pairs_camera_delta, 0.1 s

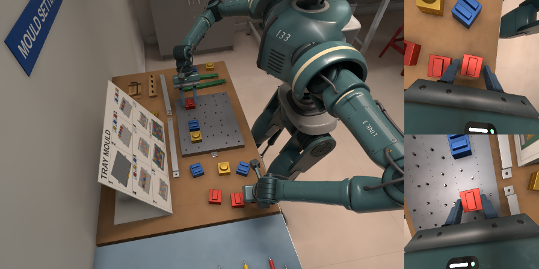R -55 -143 1158, 12 89 43, -99 16 -6, 42. L 183 203 880, 5 29 96, 100 -4 -4, 56. Base. Camera 832, -6 -65 -76

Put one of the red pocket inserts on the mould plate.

R: position x=+1 y=+3 z=+5 rotation rx=-0.4 ry=+0.3 rz=-0.2 grip=-10 | L: position x=+0 y=+2 z=+3 rotation rx=-0.1 ry=-0.1 rz=+0.0 | base forward=+0 left=+0 turn_left=+0.0
